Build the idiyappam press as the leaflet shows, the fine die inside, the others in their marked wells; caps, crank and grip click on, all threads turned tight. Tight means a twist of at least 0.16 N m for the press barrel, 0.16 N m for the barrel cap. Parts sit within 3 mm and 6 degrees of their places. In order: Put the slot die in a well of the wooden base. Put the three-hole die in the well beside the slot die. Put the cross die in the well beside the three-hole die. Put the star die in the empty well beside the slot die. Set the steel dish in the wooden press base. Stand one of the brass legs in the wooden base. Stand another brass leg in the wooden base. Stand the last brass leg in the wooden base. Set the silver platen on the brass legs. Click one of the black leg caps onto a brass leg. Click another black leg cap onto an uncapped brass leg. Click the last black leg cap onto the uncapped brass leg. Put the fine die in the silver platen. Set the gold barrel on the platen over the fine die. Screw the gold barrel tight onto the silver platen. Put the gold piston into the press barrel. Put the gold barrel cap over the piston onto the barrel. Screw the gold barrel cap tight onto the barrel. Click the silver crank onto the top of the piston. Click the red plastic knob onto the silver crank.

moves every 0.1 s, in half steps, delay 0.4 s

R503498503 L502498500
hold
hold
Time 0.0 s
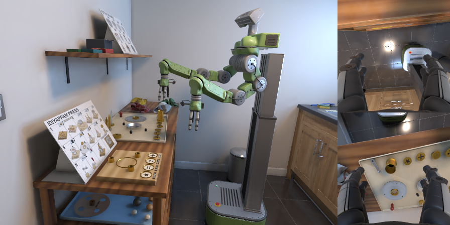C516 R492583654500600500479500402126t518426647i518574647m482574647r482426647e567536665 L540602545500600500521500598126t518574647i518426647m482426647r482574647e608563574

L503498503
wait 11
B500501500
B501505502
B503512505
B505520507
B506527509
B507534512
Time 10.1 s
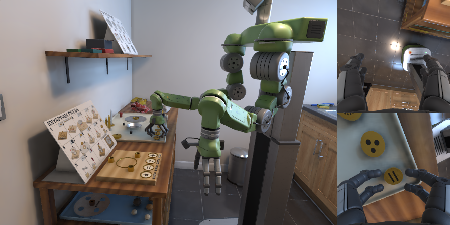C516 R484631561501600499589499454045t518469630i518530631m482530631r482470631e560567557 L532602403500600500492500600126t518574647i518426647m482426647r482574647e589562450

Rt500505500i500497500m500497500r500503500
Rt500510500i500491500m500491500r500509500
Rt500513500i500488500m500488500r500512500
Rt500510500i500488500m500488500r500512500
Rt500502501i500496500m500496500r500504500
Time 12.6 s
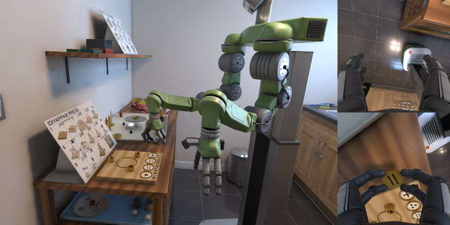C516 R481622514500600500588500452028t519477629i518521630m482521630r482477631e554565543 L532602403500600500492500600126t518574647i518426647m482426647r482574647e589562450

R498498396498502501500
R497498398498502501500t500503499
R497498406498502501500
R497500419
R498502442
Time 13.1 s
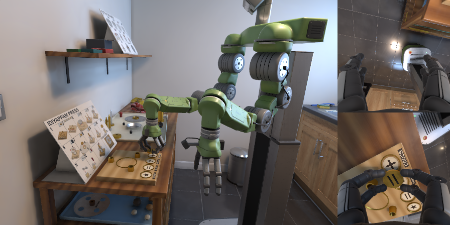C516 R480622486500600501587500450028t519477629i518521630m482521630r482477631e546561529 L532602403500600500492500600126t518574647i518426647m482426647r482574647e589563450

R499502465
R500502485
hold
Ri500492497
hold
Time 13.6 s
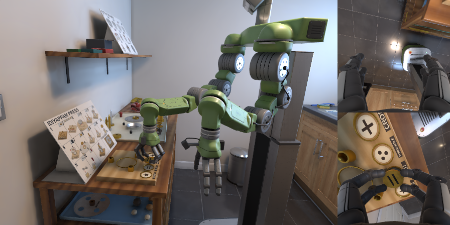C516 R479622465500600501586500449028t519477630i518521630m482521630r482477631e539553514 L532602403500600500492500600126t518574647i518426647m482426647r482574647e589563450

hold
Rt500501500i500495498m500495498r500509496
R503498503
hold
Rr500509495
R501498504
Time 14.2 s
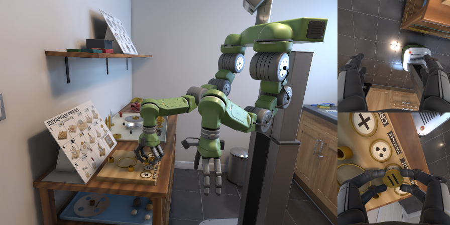C516 R479623463500600500586500449028t519477630i518521630m482521630r482477631e538553513 L532602403500600500492500600126t518574647i518426647m482426647r482574647e589563450

hold
hold
hold
hold
hold
hold
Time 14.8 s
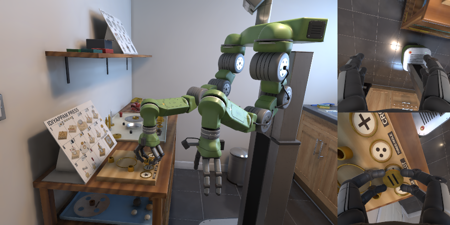C516 R479623464500600500586500449028t519477630i518521630m482521630r482477631e538553513 L532602403500600500492500600126t518574647i518426647m482426647r482574647e589563450

hold
R503502503501502502500
R503508503501502504500
R503516501
R503522501
R503522501r500510495
R503520501t500502499i500494497m500494498r500511495
R503510501t500503498i500492496m500492497r500512494
hold
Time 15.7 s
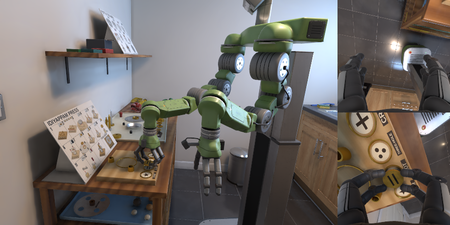C516 R479625464498600501586502449028t519477630i518521630m482521630r482477630e539554513 L532602403500600500492500600126t518574647i518426647m482426647r482574647e589563450

Rt500503499
hold
Rt500502499i500494497m500494497r500509495
Rt500501500i500498499m500498499r500503499
R501496502t500499500i500501500m500501500r500499500
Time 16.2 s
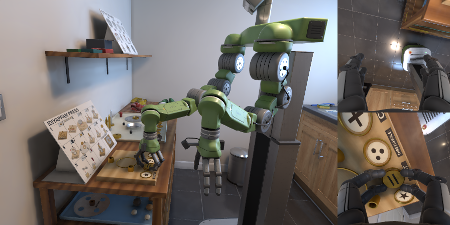C516 R479629464498600501586502449028t519477629i518521630m482521630r482477630e539555513 L532602403500600500492500600126t518574647i518426647m482426647r482574647e589563450

R501494502t500498500
R502492506t500497500i500502500m500503500r500497500
R505480515500498500500t500496500i500505500m500505500r500496500
R505468530500494500500t500494500i500509500m500508500r500493500
R506468557500488500500t500495501m500507500
R507476586500484500500
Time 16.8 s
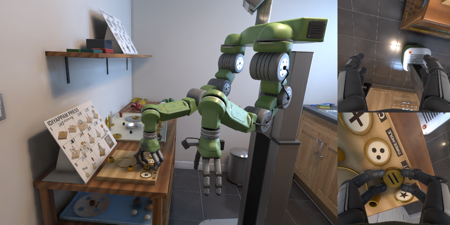C516 R479628464498600501586502449030t519476630i518522630m482522630r482476630e539555513 L532602403500600500492500600126t518574647i518426647m482426647r482574647e589563450

R508484603500482500500
R508490611500482500500
R507494613501482497500
R506496611501480497500
R504498612502480499500
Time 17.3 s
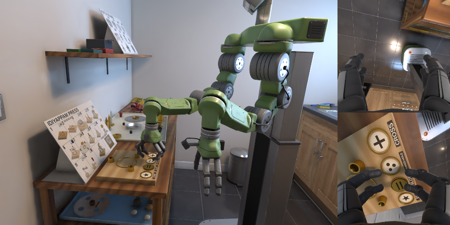C516 R480622477498600500590502457045t519469630i518530630m482530630r482469631e543559521 L532602403500600500492500600126t518574647i518426647m482426647r482574647e589563450

R506500611502480499500
R506500611501482497500
R504502612502482499500
R504502612502482499500
R504502612502480499500
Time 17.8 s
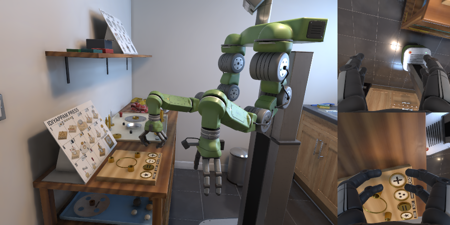C516 R481621503498600499596502471046t519469631i518531630m482531630r482469631e552564537 L532602403500600500492500600126t518574647i518426647m482426647r482574647e589563450

R506502611502480499500
R506502609502482499500
R506502609502482499500
R504504610502480499500
R504504610502480499500
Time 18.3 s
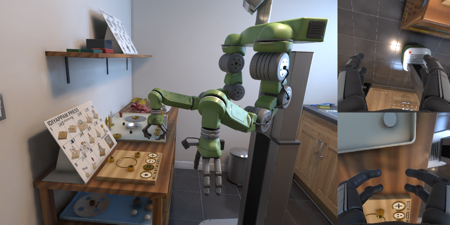C516 R482621535499600499599501490046t519469631i518531630m482531630r482469631e558565549 L532602403500600500492500600126t518574647i518426647m482426647r482574647e589563450

R505506608502482499500
R505506601502484499500
R506504591502484499500
R504504566502488499500
R503504541502492499500
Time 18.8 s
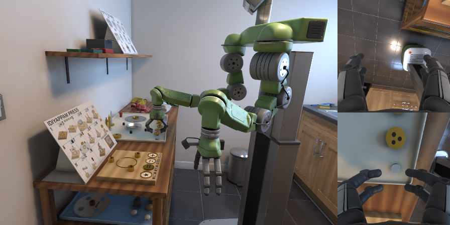C516 R483622563499600499600501507046t519469631i518531630m482531630r482469631e560565557 L532602403500600500492500600126t518574647i518426647m482426647r482574647e589563450

R502502518
Re502478499
R502498499e502478499 Le500502500
hold
hold
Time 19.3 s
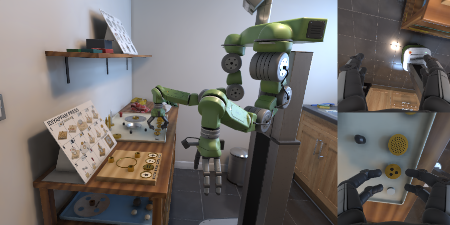C516 R484624581500600499598500518046t519469631i518531630m482531630r482469631e559564563 L532602403500600500492500600126t518574647i518426647m482426647r482574647e589563450

hold
hold
hold
hold
hold
R502518499
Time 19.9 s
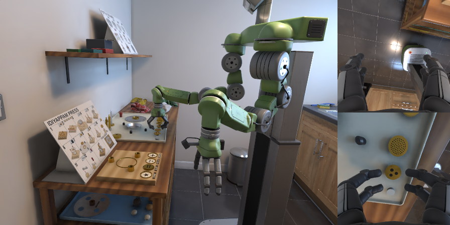C516 R484624581500600500598500518046t519469631i518531630m482531630r482469631e558561563 L532602403500600500492500600126t518574647i518426647m482426647r482574647e589563450

R499536498
R499544498
R499534498501500502500
R502520499
R502506499
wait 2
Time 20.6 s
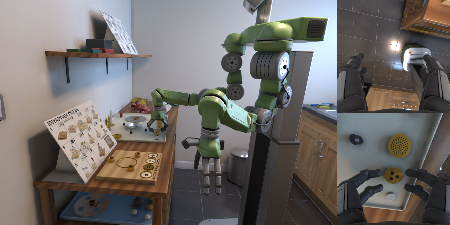C516 R483630581500600500598500518046t519469631i518531630m482531630r482469631e558563563 L532602403500600500492500600126t518574647i518426647m482426647r482574647e589563450

hold
hold
hold
R502500499
hold
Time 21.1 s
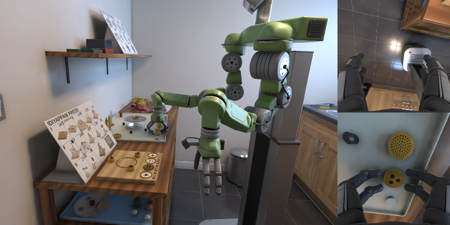C516 R483633581500600500598500518046t519469631i518531630m482531630r482469631e558564563 L532602403500600500492500600126t518574647i518426647m482426647r482574647e589563450

hold
R502498499
hold
Rt500504500i500495500m500495500r500506500
Rt500510500i500489500m500489500r500511500
Rt500513500i500488500m500488500r500512500
Rt500511500i500488500m500488500r500512500
Rt500504500i500498500m500495500r500505500
Rt500497498i500496498m500496498r500503498
Rt500499496i500492495m500492495r500507495
Rt500502496i500488494m500488493r500511493
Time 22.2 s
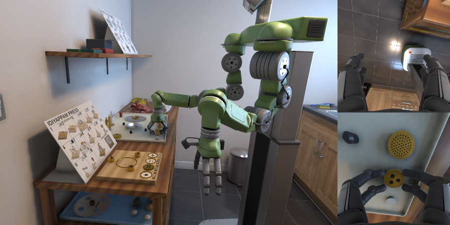C516 R483633581500600500598500518029t519477631i518523630m482523631r482477631e558564563 L532602403500600500492500600126t518574647i518426647m482426647r482574647e589563450

R501492497t500501499i500492497m500493497r500509496
R501476491i500493497
R501466470
R499466444500502500500
R497472419t500502499r500510495
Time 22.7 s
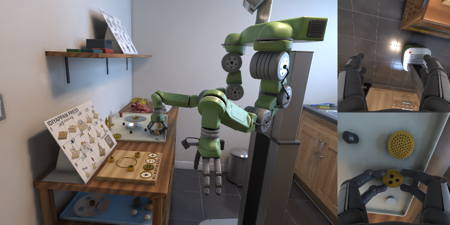C516 R483633581500600500598500518029t519476630i518521630m482521630r482477631e558564563 L532602403500600500492500600126t518574647i518426647m482426647r482574647e589563450

R498478402t500503499i500492497m500492497r500511495
R498482396500502500500t500504498i500491496m500491496r500512494
R497484394i500490496r500513494
R499486393498502501500
R497488394498502501500
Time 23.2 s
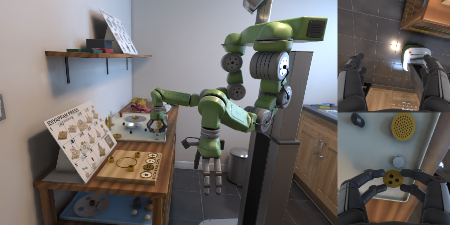C516 R483626570500600500598500517029t519476630i518521630m482521630r482477631e559563559 L532602403500600500492500600126t518574647i518426647m482426647r482574647e589563450

R497490394
R499494393
R499494393498502501500
R499496393
R497496394498502501500
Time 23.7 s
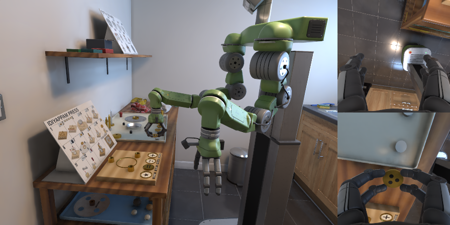C516 R482623542500600501599500516028t519476630i518521631m482521631r482477631e559563552 L532602403500600500492500600126t518574647i518426647m482426647r482574647e589563450

R497496394
R497498394498502501500
R500500395
R499500398498502501500e470478447 Le499502498
R499502406
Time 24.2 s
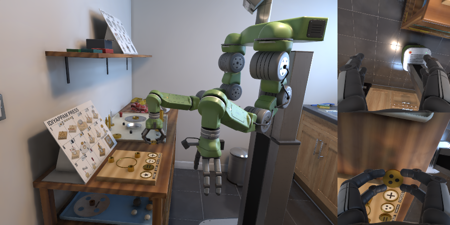C516 R481622514500600501599500514028t519476630i518521631m482521631r482477631e553562541 L532602403500600500492500600126t518574647i518426647m482426647r482574647e589563450

R500502427
R499504452
R500502475
hold
R503498501498500501500
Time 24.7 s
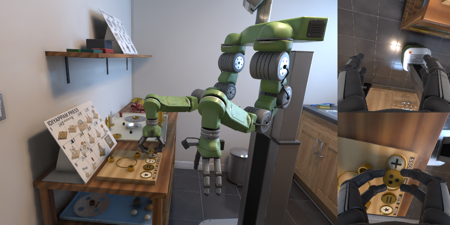C516 R480622489500600501599500513028t519476630i518521631m482521631r482477631e545558527 L532602403500600500492500600126t518574647i518426647m482426647r482574647e589563450

hold
hold
hold
hold
R501496504
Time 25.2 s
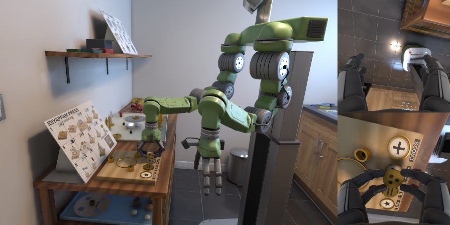C516 R480623479500600500599500513028t519476630i518521631m482521631r482477631e543557523 L532602403500600500492500600126t518574647i518426647m482426647r482574647e589563450

hold
R501498504
hold
hold
hold
hold
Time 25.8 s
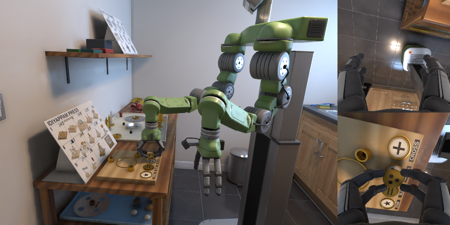C516 R480623479500600500599500513028t519476630i518521631m482521631r482477631e543557523 L532602403500600500492500600126t518574647i518426647m482426647r482574647e589563450

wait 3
R503502503499504504500
R505508503500508506500r500513493
R507516502
R505520503
R501522504
R501520502
R501512502
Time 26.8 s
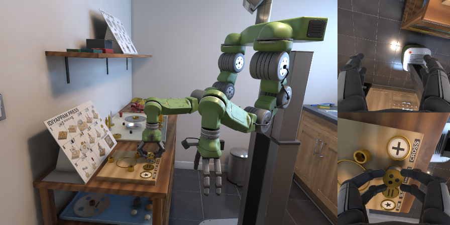C516 R480624479497600500600503509028t519476630i518521631m482521631r482477631e545558524 L532602403500600500492500600126t518574647i518426647m482426647r482574647e589563450

R503504501
hold
hold
hold
Rt500503499i500493496m500493497r500510495
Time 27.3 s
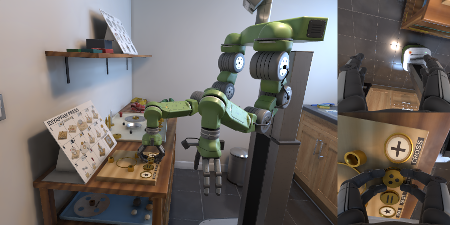C516 R480629479497600500600503509028t519477630i518521631m482521630r482477631e545560524 L532602403500600500492500600126t518574647i518426647m482426647r482574647e589563450

R501496502t500501500i500497499m500498499r500504499
R501494502t500499500i500501500m500501500r500499500
R501490504500502500500t500498500
R502480514500506500500t500497500i500503500m500503500r500497500
R503468528500512500500t500495500i500506500m500507500r500495500
R503466556500520500500t500494500i500509500m500509500r500493499
R505472582500526500500
